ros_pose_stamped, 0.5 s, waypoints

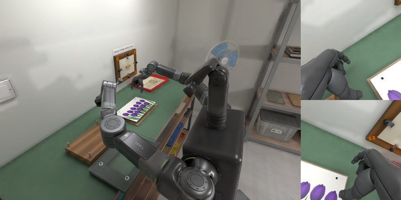R 649 -415 100, 2 21 -98, 99 -11 0, 52, tips 15 1 125, 15 93 125, 6 44 74, -10 40 66, -21 39 59. L 680 -125 98, -3 -23 -97, -99 11 0, 52, tips 15 -1 124, 15 -93 125, 6 -44 74, -10 -40 66, -22 -39 59. Base. Camera 34 513 652, 41 -76 -50, -88 -48 1
right_pose: {position: {x: 0.6489, y: -0.4146, z: 0.0999}, orientation: {x: -0.740, y: -0.664, z: -0.079, w: 0.073}}
right_gripper: {position: 0.0522}
right_thumb: {thumb_x: 0.0150, thumb_y: 0.0012, thumb_z: 0.1245}
right_index: {index_x: 0.0146, index_y: 0.0930, index_z: 0.1252}
right_middle: {middle_x: 0.0065, middle_y: 0.0438, middle_z: 0.0738}
right_ring: {ring_x: -0.0097, ring_y: 0.0401, ring_z: 0.0659}
right_little: {little_x: -0.0215, little_y: 0.0393, little_z: 0.0592}
left_pose: {position: {x: 0.6796, y: -0.1246, z: 0.0984}, orientation: {x: 0.664, y: -0.738, z: 0.077, w: 0.087}}
left_gripper: {position: 0.0523}
left_thumb: {thumb_x: 0.0148, thumb_y: -0.0008, thumb_z: 0.1241}
left_index: {index_x: 0.0148, index_y: -0.0926, index_z: 0.1250}
left_middle: {middle_x: 0.0061, middle_y: -0.0436, middle_z: 0.0743}
left_ring: {ring_x: -0.0096, ring_y: -0.0402, ring_z: 0.0663}
left_little: {little_x: -0.0217, little_y: -0.0389, little_z: 0.0594}
base: {forward: 0.0000, left: 0.0000, turn_left: 0.000}

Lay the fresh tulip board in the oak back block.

right_pose: {position: {x: 0.6489, y: -0.4152, z: 0.0996}, orientation: {x: -0.740, y: -0.664, z: -0.079, w: 0.074}}
right_gripper: {position: 0.0525}
right_thumb: {thumb_x: 0.0150, thumb_y: 0.0009, thumb_z: 0.1245}
right_middle: {middle_x: 0.0065, middle_y: 0.0438, middle_z: 0.0732}
right_ring: {ring_x: -0.0097, ring_y: 0.0401, ring_z: 0.0661}
right_little: {little_x: -0.0213, little_y: 0.0393, little_z: 0.0593}
left_pose: {position: {x: 0.6795, y: -0.1253, z: 0.0983}, orientation: {x: 0.664, y: -0.739, z: 0.077, w: 0.086}}
left_gripper: {position: 0.0526}
left_thumb: {thumb_x: 0.0149, thumb_y: -0.0012, thumb_z: 0.1240}
left_index: {index_x: 0.0148, index_y: -0.0928, index_z: 0.1250}
left_middle: {middle_x: 0.0062, middle_y: -0.0437, middle_z: 0.0739}
left_ring: {ring_x: -0.0096, ring_y: -0.0402, ring_z: 0.0664}
left_little: {little_x: -0.0215, little_y: -0.0389, little_z: 0.0594}
base: {forward: -0.0079, left: 0.0675, turn_left: 0.000}
